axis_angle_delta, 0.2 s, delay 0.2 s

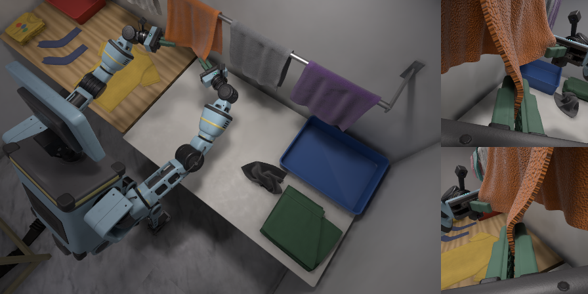R 766 -93 371, 34 94 -1, 94 -34 -1, 4. L 768 84 360, 37 -93 -1, -93 -37 1, 4. Base. Camera 255 -642 1267, 25 25 -94, 61 -79 -5

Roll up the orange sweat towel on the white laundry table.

right rotation: 0.45 -0.89 0.06 0.1; gripper: 0.6
left gripper: 0.5
